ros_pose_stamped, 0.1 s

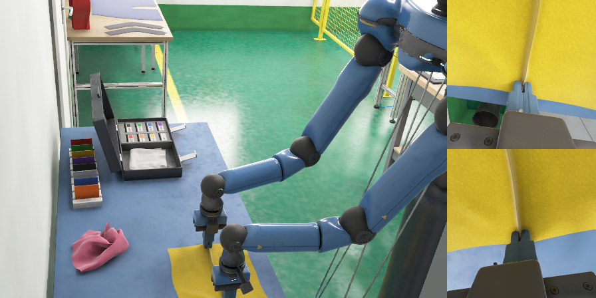R 565 -112 14, 0 -5 -100, 100 2 0, 2. L 561 146 14, 0 5 -100, -100 -2 0, 2. Base. Camera 893 1138 1102, -23 -83 -50, -97 23 8
right_pose: {position: {x: 0.5652, y: -0.1120, z: 0.0139}, orientation: {x: 0.701, y: 0.713, z: -0.019, w: 0.018}}
right_gripper: {position: 0.0022}
left_pose: {position: {x: 0.5608, y: 0.1464, z: 0.0138}, orientation: {x: -0.713, y: 0.701, z: 0.017, w: 0.017}}
left_gripper: {position: 0.0022}
base: {forward: 0.0000, left: 0.0000, turn_left: 0.000}

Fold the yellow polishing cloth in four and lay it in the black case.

right_pose: {position: {x: 0.5653, y: -0.1120, z: 0.0195}, orientation: {x: 0.701, y: 0.713, z: -0.013, w: 0.024}}
right_gripper: {position: 0.0036}
left_pose: {position: {x: 0.5598, y: 0.1465, z: 0.0194}, orientation: {x: -0.713, y: 0.701, z: 0.011, w: 0.023}}
left_gripper: {position: 0.0036}
base: {forward: 0.0000, left: -0.0002, turn_left: 0.000}
